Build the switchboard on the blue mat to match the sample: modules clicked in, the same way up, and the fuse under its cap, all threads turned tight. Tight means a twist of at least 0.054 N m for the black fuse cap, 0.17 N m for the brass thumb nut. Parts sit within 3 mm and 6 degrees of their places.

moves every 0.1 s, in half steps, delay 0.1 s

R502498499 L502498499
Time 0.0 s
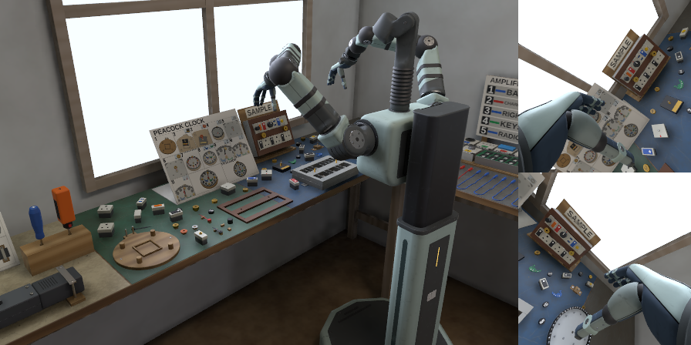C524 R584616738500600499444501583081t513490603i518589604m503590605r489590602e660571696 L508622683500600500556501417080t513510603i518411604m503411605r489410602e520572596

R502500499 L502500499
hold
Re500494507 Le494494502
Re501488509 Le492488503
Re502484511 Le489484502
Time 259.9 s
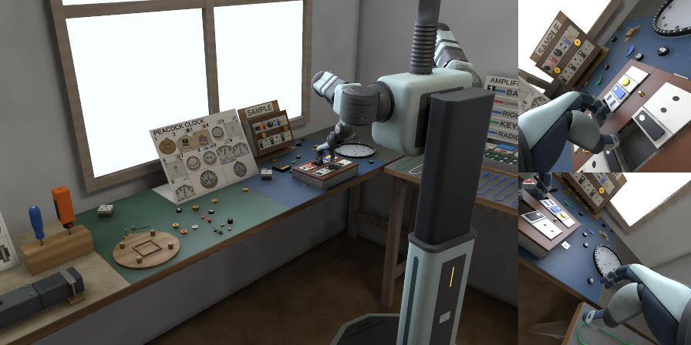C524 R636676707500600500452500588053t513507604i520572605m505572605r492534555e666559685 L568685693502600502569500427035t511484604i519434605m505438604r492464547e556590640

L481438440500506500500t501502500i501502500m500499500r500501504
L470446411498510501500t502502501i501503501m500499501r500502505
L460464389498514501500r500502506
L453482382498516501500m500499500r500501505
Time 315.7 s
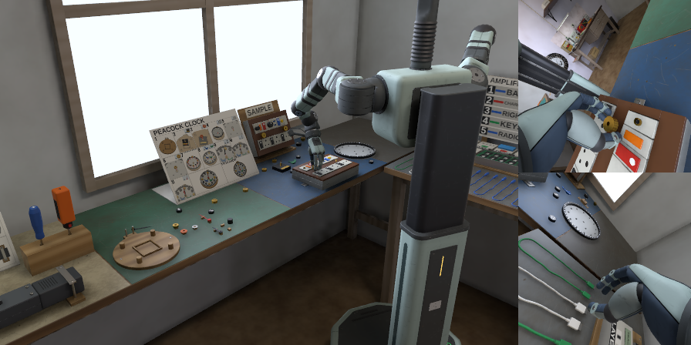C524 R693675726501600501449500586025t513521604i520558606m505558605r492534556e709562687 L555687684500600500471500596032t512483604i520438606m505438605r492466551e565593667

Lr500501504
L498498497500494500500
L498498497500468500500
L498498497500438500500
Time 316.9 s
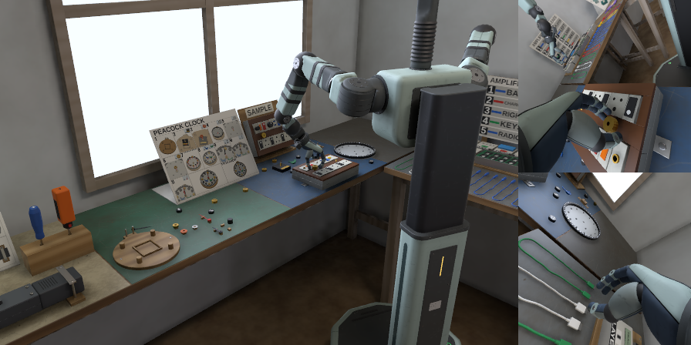C524 R693675726501600501449500586025t513521604i520558606m505558605r492534556e709562687 L556687683500600499409500458032t513483604i520438606m506438605r492467555e541576657

L499498498501384502500
L499498498501386502500
L499500498501398502500
L499500498501410502500
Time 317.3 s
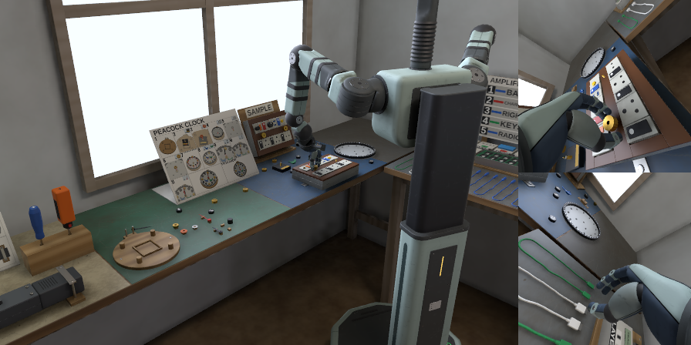C524 R693675726501600501449500586025t513521604i520558606m505558605r492534556e709562687 L555687683500600499469499405032t513483604i520438606m506438605r492467555e539571655

L500500500501416502500e537488515
L500498500500424500500
L502498499500430500500
L501500497499432503500
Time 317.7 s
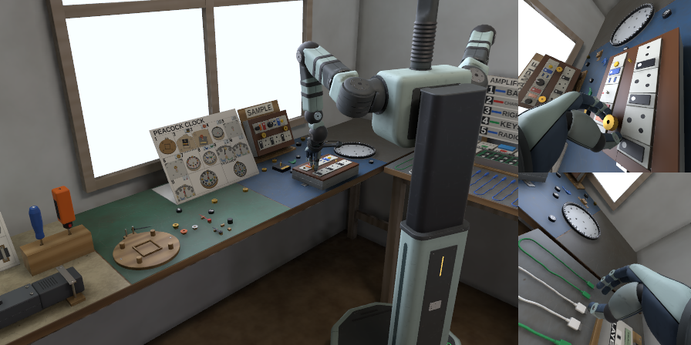C524 R693675726501600501449500586025t513521604i520558606m505558605r492534556e709562687 L556687683501600499525499403032t513483604i520438606m506438605r492467555e548570659

L499500498499430503500
L498498501501426502500
L498498501501422502500
L497500499498412501500
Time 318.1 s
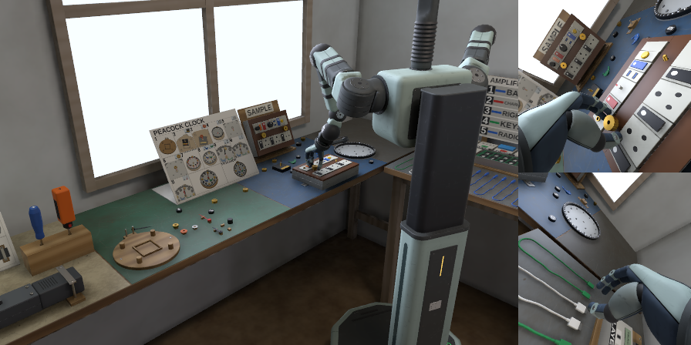C524 R693676726501600501449500586025t513521604i520558606m505558605r492534556e709562687 L556686683501600500570500429032t513483604i520438606m506438605r492467555e560574663

L499502498498396501500
L499500498499384503500
L499500498499382503500
L499500498498382501500
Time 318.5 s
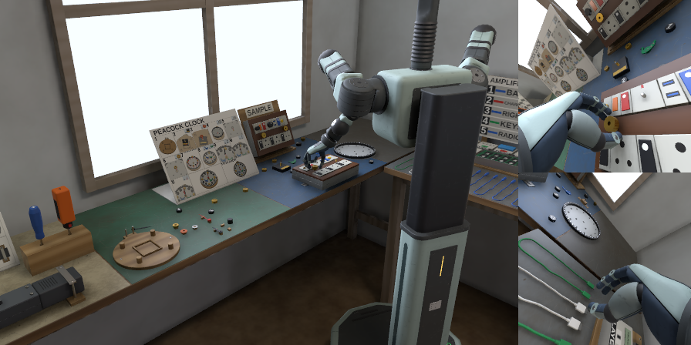C524 R693676726501600501449500586025t513521604i520558606m505558605r492534556e709562687 L556686683500600500599500512032t513483604i520438606m506438605r492467555e565580666

L501500497500382500500
L499500498500390500500e503538505
L498500497500402500500i500502500e505528504
L501498497500434500500t500497500i500505500m500504500
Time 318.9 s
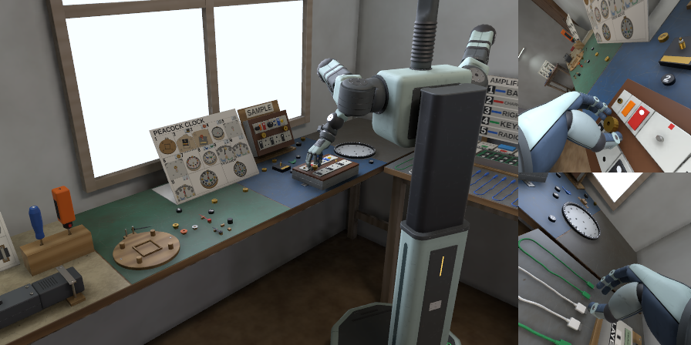C524 R693675726501600501449500586025t513521604i520558606m505558605r492534556e709562687 L555686684500600500563500578031t513483604i520439606m506438605r492467555e565587667

L501498497499470498500t500496500i500506500m500505500
Lt500496500i500506500m500505500
Lt500496500i500506500m500505500
L499500496500502500500t500496500i500502499m500505500
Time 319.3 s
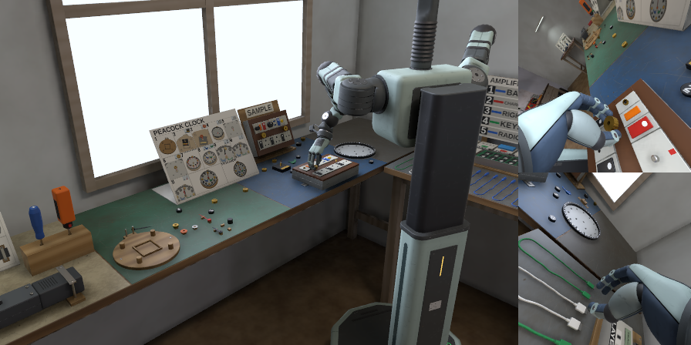C524 R693675726501600501449500586025t513521604i520558606m505558605r492534556e709562687 L556686683500600500557500582020t513478604i520445606m506444605r492467555e565589667

Lt500496500i500501499
Lt500501500i500502499m500501499
Lt501489497i499509498m499506497r500500499
Lt502481493i498513496m499510495r500500497
Lt502478492i498513496m499511495
L499498498500520500500t502478492i498513496m500511496
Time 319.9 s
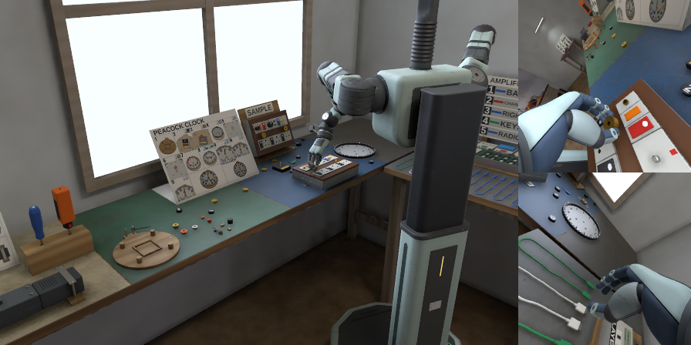C524 R693675726501600501449500586025t513521604i520558606m505558605r492534556e709562687 L556686683500600500558500581015t513475604i520447605m505447604r492466553e565589667

L499498496500550500500i498514496r500500498
L499498496502580499500t502478491i498514495r500500498
L499500496502602499500r500500498e528458498
L498500497500614500500t502479492i497512496r500500498
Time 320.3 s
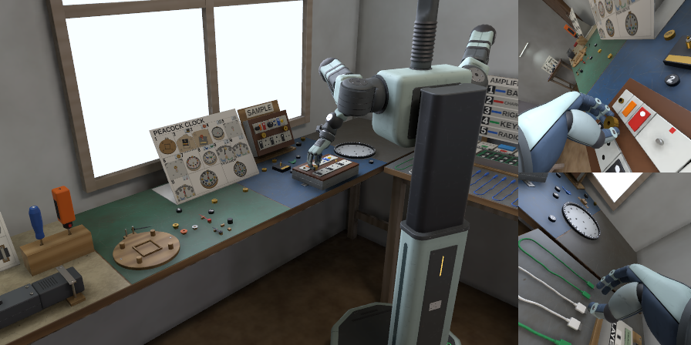C524 R693676726501600501449500586025t513521604i520558606m505558605r492534556e709562687 L556686683500600500587500550014t513475604i521448605m505447605r492466551e568582666

L499498496500616500500m500510496r500499498e504468495
L499500496502616499500t501481493i497511496m500509496
L498500497501616497500t500483494i498511496m500508497r500499498
L499498496502608499500t500485495i499510497m500507497
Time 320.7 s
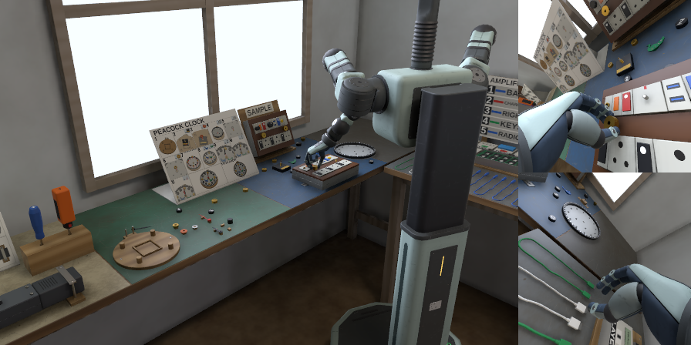C524 R693675726501600501449500586025t513521604i520558606m505558605r492534556e709562687 L556686683500600500594500466015t514475604i520447606m505447605r492466548e568575665

L499500496502592499500t500486495m500506497r500499499
L499500496499580498500
L499500496499574498500t500487496r500499499
L499500496501570497500t500484495i497512496m499509497
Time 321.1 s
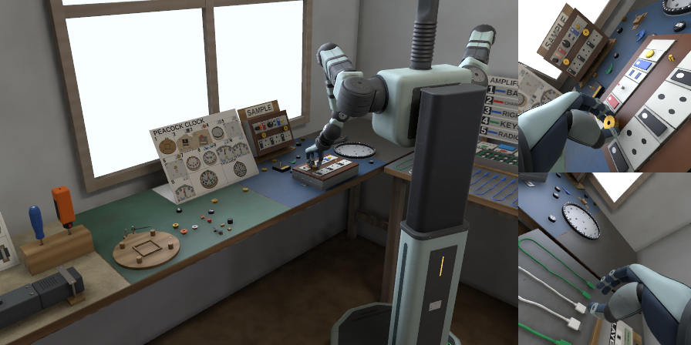C524 R693676726501600501449500586025t513521604i520558606m505558605r492534556e709562687 L556687683500600499553499415015t514474604i521447606m505446605r492465547e559571662

L499500496501568497500t501481493i497513495m499510496r500499500
L498500497500568500500t501480493
L498498497502574499500t501481493
L498498497501580497500e446516481
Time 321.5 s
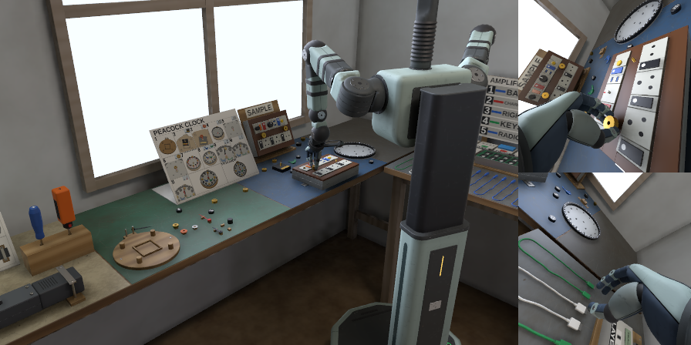C524 R693676726501600501449500586025t513521604i520558606m505558605r492534556e709562687 L556687683499600500498500400015t513474604i520447605m504447605r492464547e547570658

L498498497501588497500
L498498497501602497500
L499498498501614497500
L499498498502618499500t501482493i498512496
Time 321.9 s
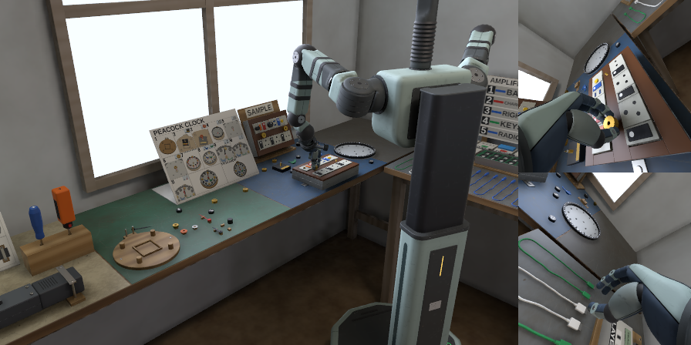C524 R693675726501600501449500586025t513521604i520558606m505558605r492534556e709562687 L556687683500600500441500419015t513474604i520447605m504447605r492463547e541574657

L498498497500618500500
L498498497500618500500t500483494m501508497
L499498498500618500500
L498498497500618500500
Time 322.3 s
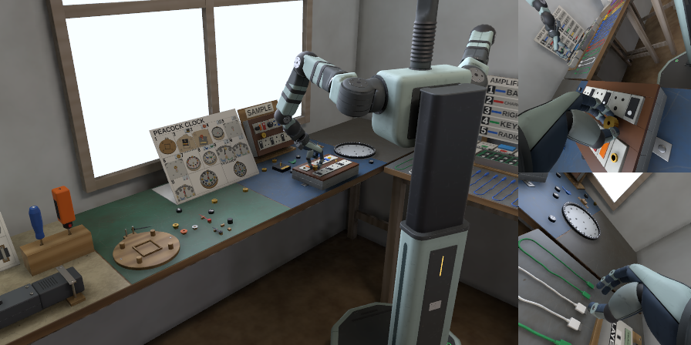C524 R693676726501600501449500586025t513521604i520558606m505558605r492534556e709562687 L555687683500600500400500493015t513475604i521447605m505447605r492463547e546582661

L499498496500618500500t501484495i497511497m500508497
L499498496500616500500i497510497
L498498497500612500500t501485495m500507497
L499498498500602500500t501486496i498509497
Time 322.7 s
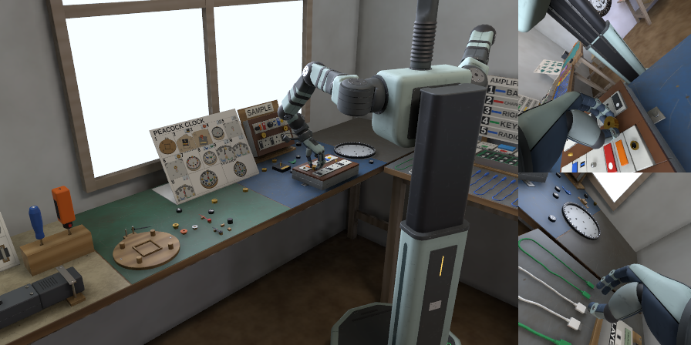C524 R693676726501600501449500586025t513521604i520558606m505558605r492534556e709562687 L556687683500600500430500571015t512475604i520447606m505447605r492463547e557591665

L499498498500582500500t501487496m500506498
L501498497500546500500
hold
Lt500486495m500507497
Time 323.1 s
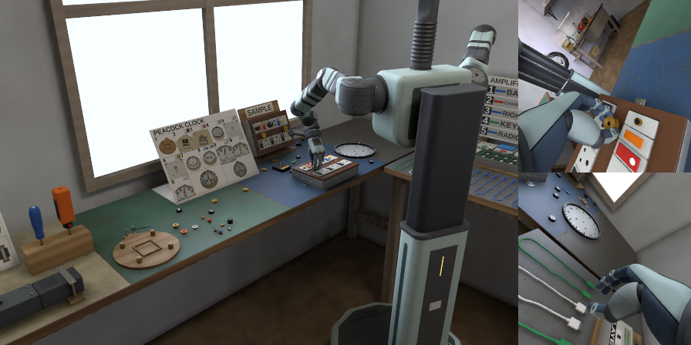C524 R693676726501600501449500586025t513521604i520558606m505558605r492534556e709562687 L556687684500600500472500596016t513475604i520447606m505447605r492463547e565594667

hold
Lt500490497i499507498m500505498
Lt500498500i500502500m500501500
Lt500501500i500499500m500499500
hold
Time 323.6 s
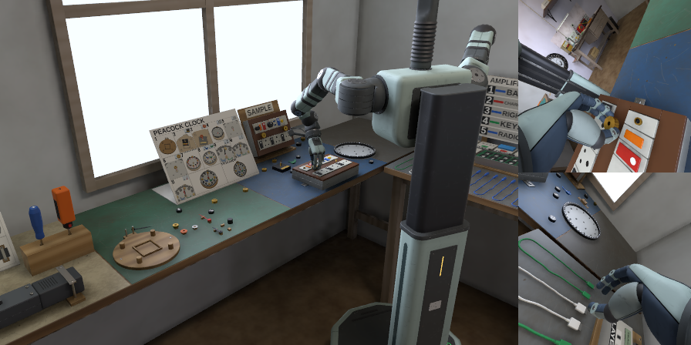C524 R693675726501600501449500586025t513521604i520558606m505558605r492534556e709562687 L556687684500600500471500596018t513477604i521445606m505445606r492463547e565594667

L498498497t500501500i499499500m500499500
Lt500501500m500499500
Lt500504500i499497500m500496500
Lt500506500i500492499m500493499r500501503
Li500492498m500493499r500502505
Li500496499m500497500r500502506
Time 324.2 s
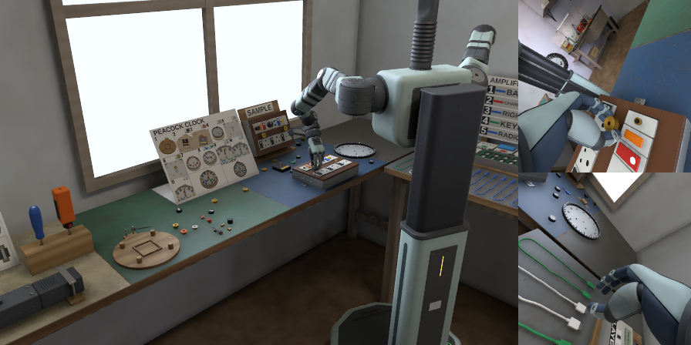C524 R693676726501600501449500586025t513521604i520558606m505558605r492534556e709562687 L555687684500600500471500596029t513481604i520440606m505440605r492464549e565594667

Lr500501505
Li500501500
L499500496500490500500r500500502
L499500496500462500500i500501500
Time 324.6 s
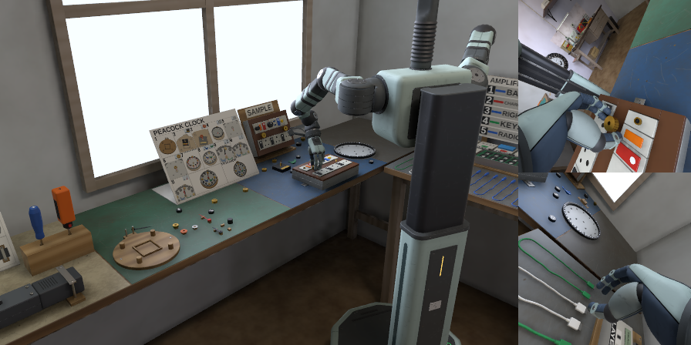C524 R693676726501600501449500586025t513521604i520558606m505558605r492534556e709562687 L556687684500600500470500596032t513483604i520438605m505438605r492466554e564594667

L498498494500432500500
L497498495500406500500
L498498497500390500500
L499498496500384500500
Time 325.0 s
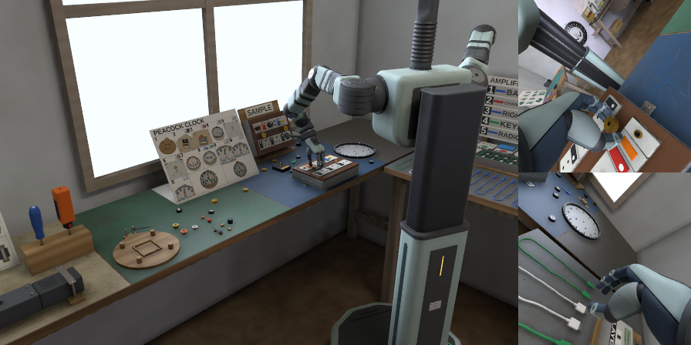C524 R693675726501600501449500586025t513521604i520558606m505558605r492534556e709562687 L555687684500600500424500566032t513483604i520438605m505438605r492466555e552589664

L502498496500384500500
L502498496501384502500
L501498497501384502500
L499498498500382500500
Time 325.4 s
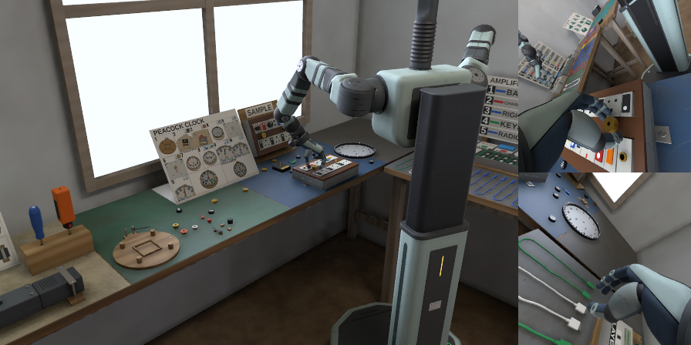C524 R693675726501600501449500586025t513521604i520558606m505558605r492534556e709562687 L556687683500600499401499485032t513483604i520438605m505438605r492466555e544578659

L496500498502382499500
L499500498501384502500
L499500498501388502500
L501498497501402502500
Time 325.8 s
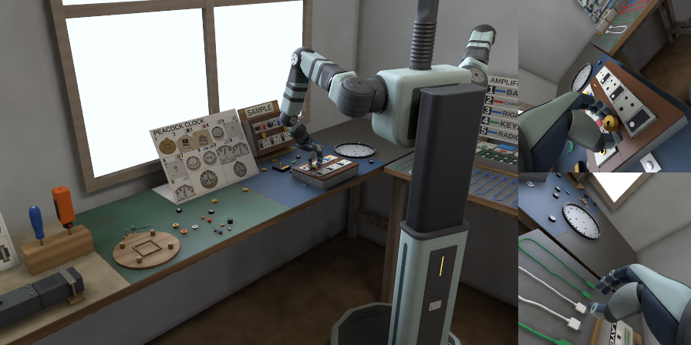C524 R693675726501600501449500586025t513521604i520558606m505558605r492534556e709562687 L555687683500600499447499415032t513483604i520438605m505438605r492466555e541572656

L499498498501414502500
L500500500498420501500
L500500500500426500500
L501500497501432502500
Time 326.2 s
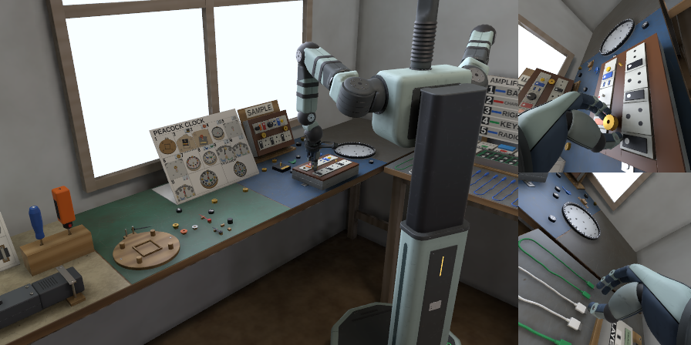C524 R693675726501600501449500586025t513521604i520558606m505558605r492534556e709562687 L556687683501600499508499400032t513483604i520438605m505438605r492466555e549569659

L499500498501434502500
L499500498499428503500
L498500501499422503500
L498498501501420502500
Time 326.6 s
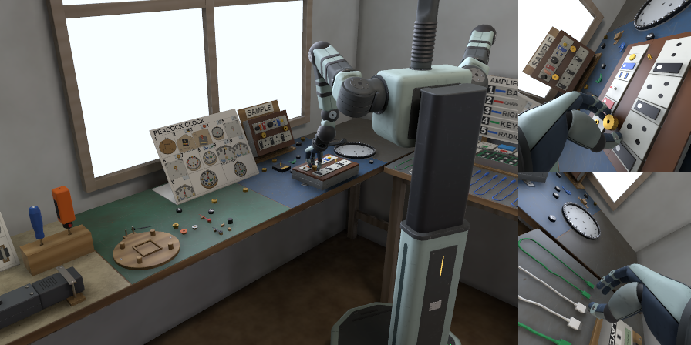C524 R693675726501600501449500586025t513521604i520558606m505558605r492534556e709562687 L556687683501600499555499417032t513483604i520438605m505438605r492466555e561572663

L499500498499408503500
L497500499498392501500
L499500498498382501500
L499500498498380501500
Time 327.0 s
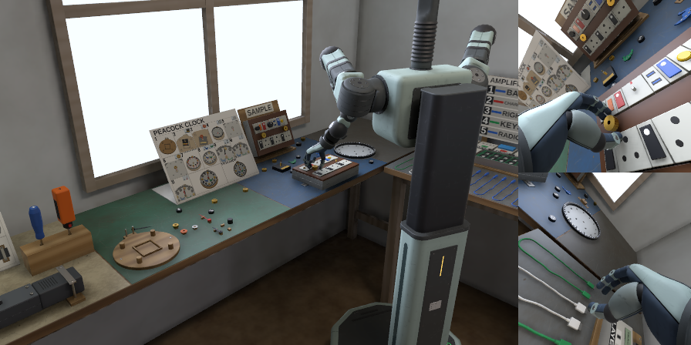C524 R693675726501600501449500586025t513521604i520558606m505558605r492534556e709562687 L556686683501600500596500473032t513483604i520438605m505438605r492466555e567578666

L499500498499382503500
L499500498500384500500
L501500497500394500500
L501500497500408500500m500501500e495534503
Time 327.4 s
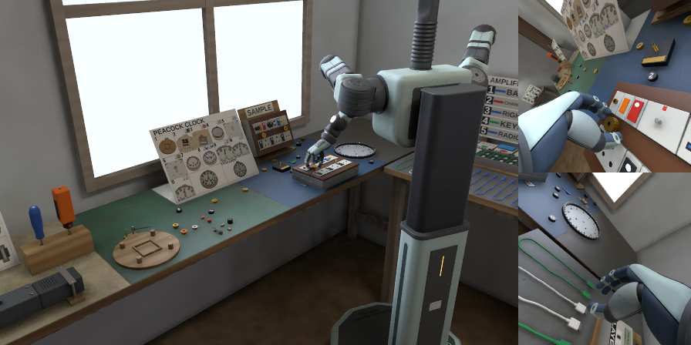C524 R693676726501600501449500586025t513521604i520558606m505558605r492534556e709562687 L556686684500600500583500556032t513483604i520438605m505438605r492466555e565586667

L501500497500440500500t500496500i500503500m500505500
Lt500493500i500507500
Lt500496500i500509500m500505500
Lt500497500i500504500m500505500
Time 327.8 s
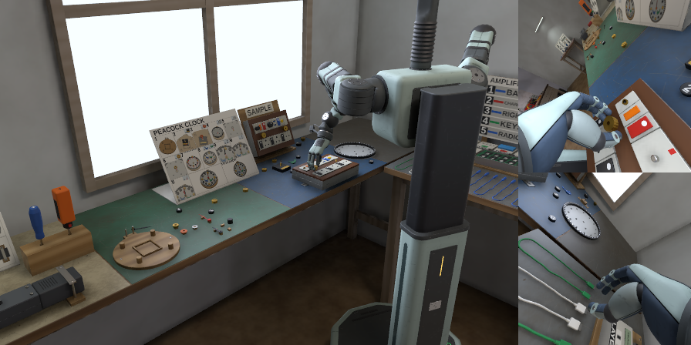C524 R693675726501600501449500586025t513521604i520558606m505558605r492534556e709562687 L556687683500600500558500582023t513479604i520443605m505442605r492466555e565589667

L498500497500500500500t500497500i500499500m500505500
Li500498500
Lt499499500m500500499
Lt500492498i499505499m500505498
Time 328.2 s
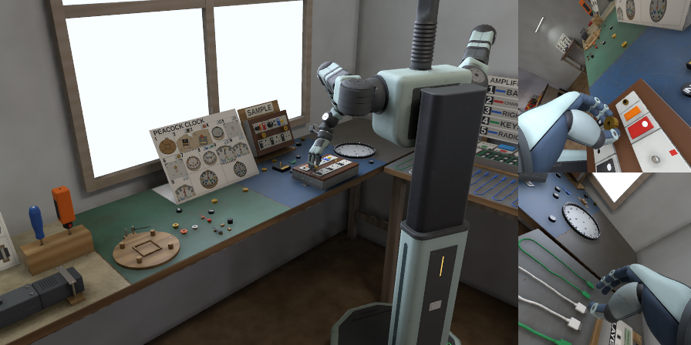C524 R693675726501600501449500586025t513521604i520558606m505558605r492534556e709562687 L556687683500600500558500582020t513477604i520443605m505445606r492466555e565589667

Lt502481493i499511497m500511495r500500498
L499498498500502500500t503472488i498515495m499516493
L499498498500526500500t502478492i499510497m499513495r500500498
L499498496500556500500t502482494i499508498m500511496r500500498
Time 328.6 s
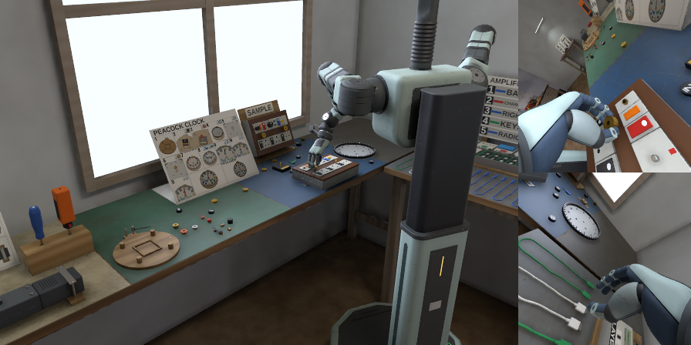C524 R693676726501600501449500586025t513521604i520558606m505558605r492534556e709562687 L556687684500600500564500577015t513474604i520447605m504447605r492466553e566588667

L499498496502586499500r500500498
L498498497502606499500r500500498
L498498497502614499500
L498500497500616500500t500480492i498509497m500511495r500500498e504468495
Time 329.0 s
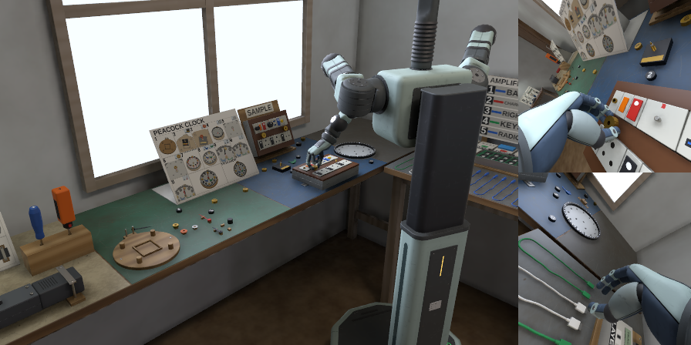C524 R693675726501600501449499586025t513521604i520558606m505558605r492534556e709562687 L556687683500600500599500516015t515475604i520447605m505447605r492466551e569580666

L498500497500616500500t500479492i498510497r500500498e484476494
L498500497502616499500t500478491m500512494r500500498
L498498497502604499500r500499498
L499498496502588499500t499479492m499511495
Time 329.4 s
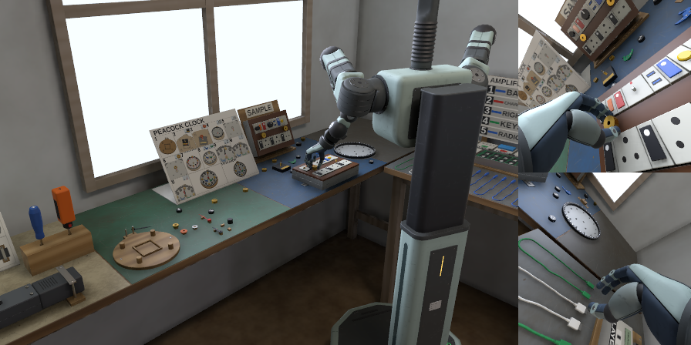C524 R693675726501600501449500586025t513521604i520558606m505558605r492534556e709562687 L556687683500600500578500437015t515474604i520446605m506447605r492465549e565574665

L501500497499580498500
L499500496499574498500
L499500496501570497500t498481492r500499499
L499500496501568497500
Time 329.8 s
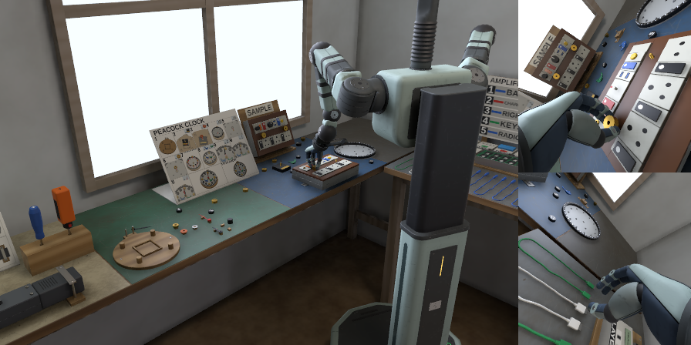C524 R693676726501600501449500586025t513521604i520558606m505558605r492534556e709562687 L556687683500600499533499406015t514474604i520446605m504447605r492464548e553570661

L498498497501570497500
L499498498501574497500
L499498498502580499500
L499498498502590499500
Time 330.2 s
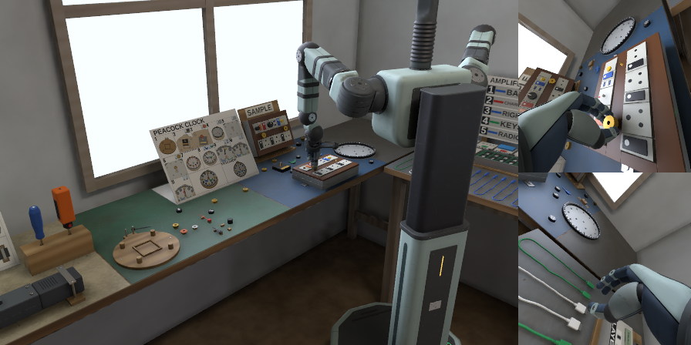C524 R693675726501600501449500586025t513521604i520558606m505558605r492534556e709562687 L556687683499600500481499402015t513474603i520446605m504447605r492464547e543571657

L499498498501604497500
L499498498501614497500
L499498498501618497500t501480492i498510496
L499498498500620500500
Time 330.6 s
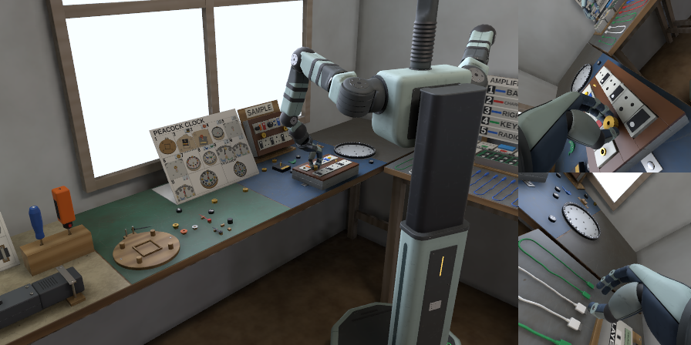C524 R693675726501600501449500586025t513521604i520558606m505558605r492534556e709562687 L555687683500600500411500455015t513474603i520447605m504447605r492464547e541576657

L499496498500618500500
L501496497500616500500t501477491i499512496m500513494
L501498497500616500500t501475490m500514494
L501498497500618500500
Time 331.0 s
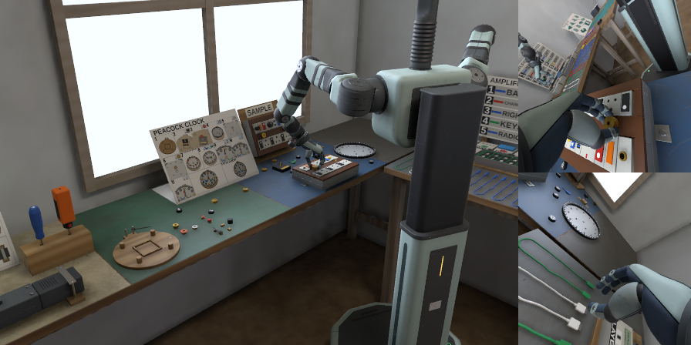C524 R693675726501600501449500586025t513521604i520558606m505558605r492534556e709562687 L555687684500600500404500529014t513474604i520447605m504447605r492464547e548585662

L499496496500618500500t501476490m501513494
L499496496500612500500t501478491i498511496m501512494
L499498496500598500500t501481493i498509497m501511495
L499496496500574500500t500488496i498506498m500508497
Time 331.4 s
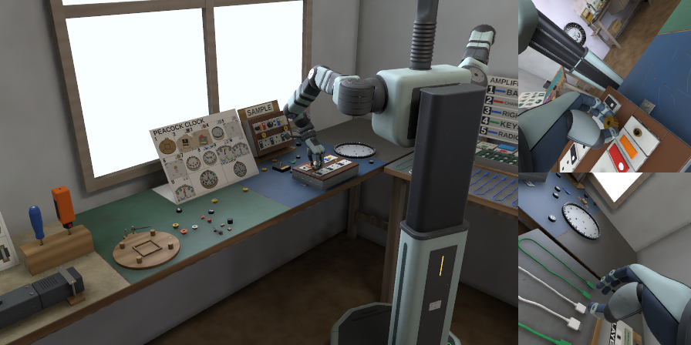C524 R693676726501600501449500586025t513521604i520558606m505558605r492534556e709562687 L556687684500600500455500590014t512474604i521447605m505447605r492464547e561593666

L499496496500538500500
Lt500488496i498506498m500507497
hold
Lt500486496m500508497
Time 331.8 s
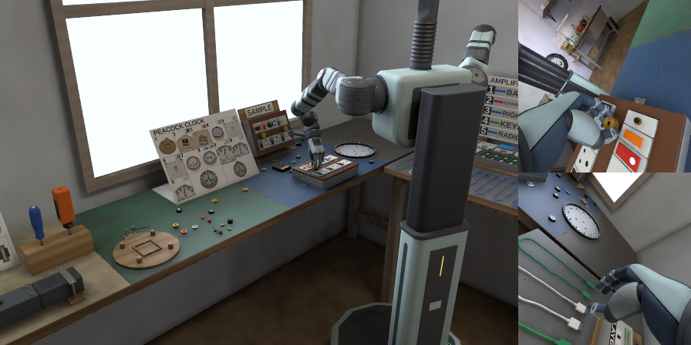C524 R693675726501600501449500586025t513521604i520558606m505558605r492534556e709562687 L556687684501600500471500596016t512475604i520447605m505446605r492464547e565594667

Lt501483494i499508497m500510495
Lt501482494
L499496496
Li498508497
hold
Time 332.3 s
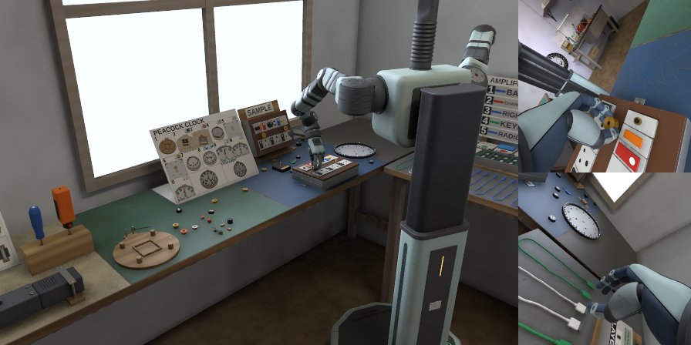C524 R693675726501600501449500586025t513521604i520558606m505558605r492534556e709562687 L556687684500600500471500596016t512475604i520446605m504446605r492464547e565594667

hold
Lt501490497i499505499m500505498
Lt500499500i500501500m500501500
Lt500501500i501500500m500499500
Li500499500
Lt500500499
Lt500501500i500499500m500499500
Lt500504500i500495500m500496500
Lt500506500i500493500m500493499r500501504
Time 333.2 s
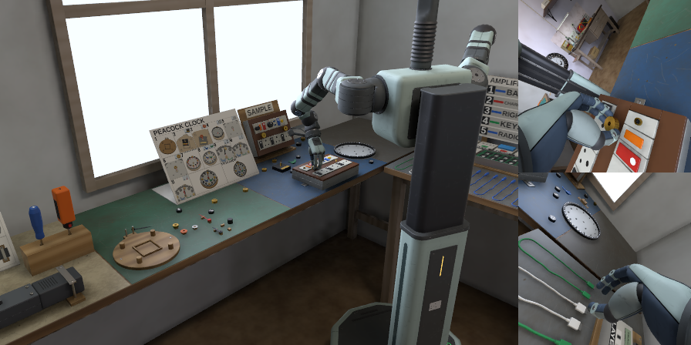C524 R693675726501600501449500586025t513521604i520558606m505558605r492534556e709562687 L556687684500600500471500596021t512478604i520444605m504444606r492464547e565594667

Lt500505500i500495500
Lm501497500r500501504
L498498494500486500500r500501504
L498498494500456500500r500501504
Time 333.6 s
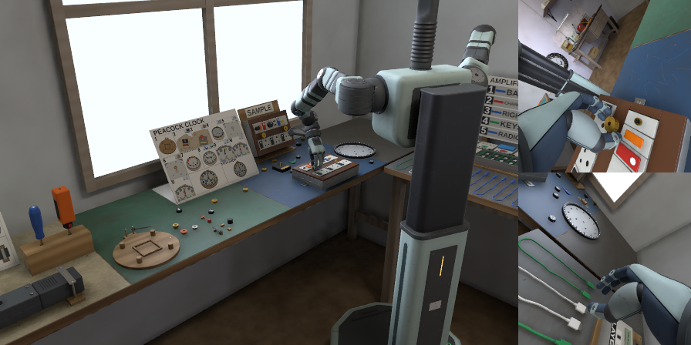C524 R693676726501600501449500586025t513521604i520558606m505558605r492534556e709562687 L556687684500600500470500595032t512483604i520439605m505438605r492465551e564593667

L498500497500426500500
L498500497500402500500r500500502
L497498495500388500500r500500501
L499498496500384500500
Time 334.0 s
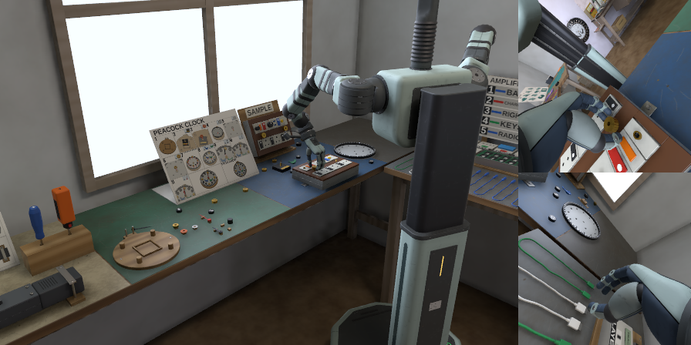C524 R693675726501600501449500586025t513521604i520558606m505558605r492534556e709562687 L555687683500600500422500562032t512483604i520439605m505438605r492466555e551588663

L502498496500382500500
L501498497501382502500
L501498497501384502500
L499498498500384500500
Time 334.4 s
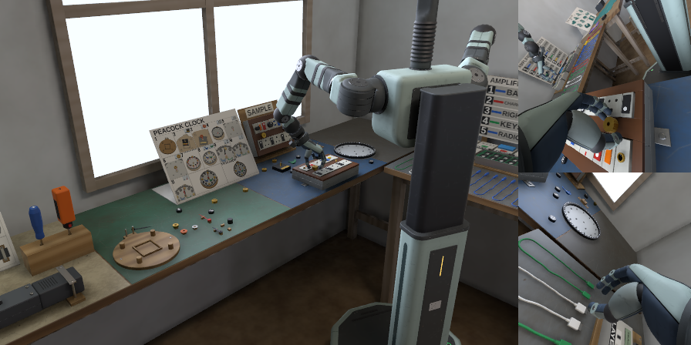C524 R693675726501600501449500586025t513521604i520558606m505558605r492534556e709562687 L555687683500600499405500470032t512483604i520439605m505438605r492466555e543578659

L499498498500384500500
L499500498501384502500
L499500498501390502500
L499498498501404502500
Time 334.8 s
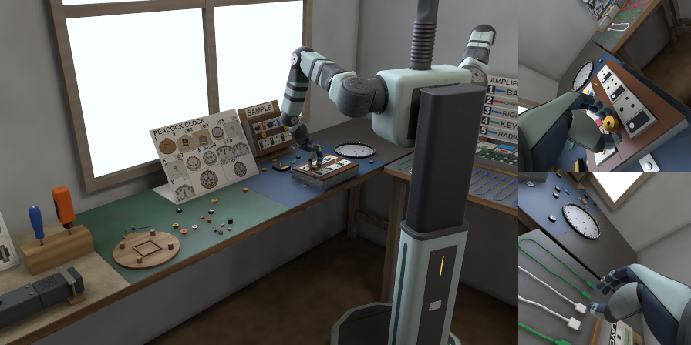C524 R693675726501600501449500586025t513521604i520558606m505558605r492534556e709562687 L556687683500600499450499413032t512483604i520439605m505438605r492466555e541572656

L499498498501414502500
L499500498501422502500
L502500499500428500500
L502500499500432500500
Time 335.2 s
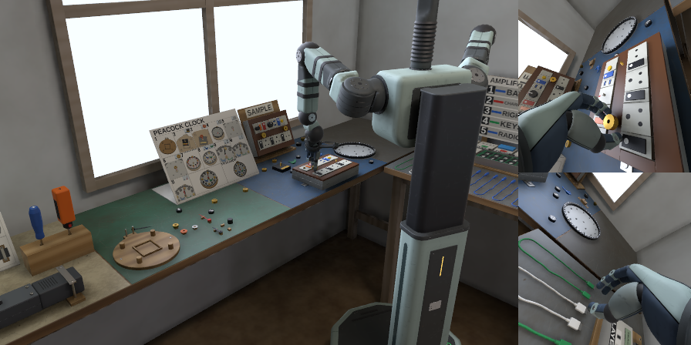C524 R693675726501600501449500586025t513521604i520558606m505558605r492534556e709562687 L555687682500600499510499400032t512483604i520439605m505438605r492466555e549569659

L499500498499432503500
L497500499499428503500
L498498501501422502500
L498500501501418502500
